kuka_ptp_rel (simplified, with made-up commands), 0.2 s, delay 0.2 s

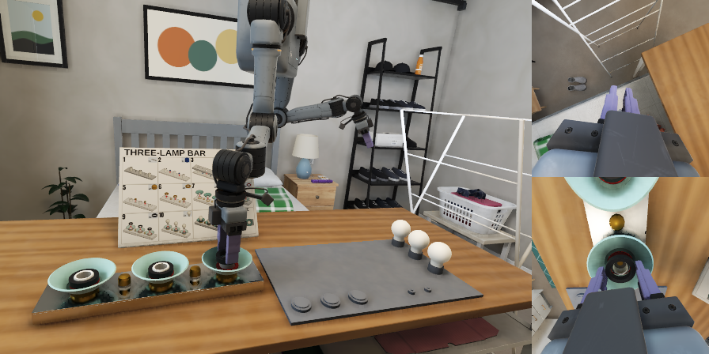R joints 0 -8 81 94 23 -86 36, 72 -584 86, -1 0 -100, -64 77 0, 53. L joints -14 10 1 124 -5 -82 4, 438 301 271, 48 13 -87, -4 -98 -17, 14. Torso joints 778. Base. Camera 292 -1194 446, -22 94 -26, 97 24 8

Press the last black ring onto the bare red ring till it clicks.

R: PTP_REL {A1 0.38, A2 0.11, A3 0.47, A4 -0.89, A5 -0.21, A6 0.81, A7 -0.22}
R: GRIP(44.3)
